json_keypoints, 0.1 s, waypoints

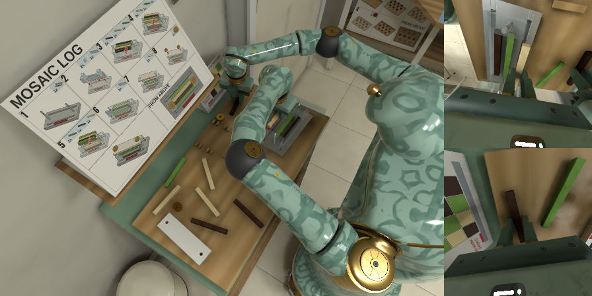R 644 -150 43, 0 1 -100, -99 -14 0, 21. L 470 -132 104, -3 -20 -98, 99 -10 -1, 12. Base. Camera 248 451 972, 32 -38 -87, -84 -54 -7
{"right": {"points": [643.4, -150.4, 163.2, 664.1, -146.9, 43.3, 623.6, -152.6, 43.1]}, "left": {"points": [473.7, -107.9, 221.9, 485.8, -133.5, 104.2, 454.0, -130.2, 104.6]}, "base": [0.0, 0.0, 0.000]}

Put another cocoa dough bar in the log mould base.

{"right": {"points": [643.6, -149.2, 163.2, 664.1, -146.9, 43.2, 623.6, -152.8, 43.2]}, "left": {"points": [473.6, -107.9, 181.9, 485.3, -133.4, 64.2, 454.6, -130.3, 64.6]}, "base": [0.0, -0.1, 0.000]}
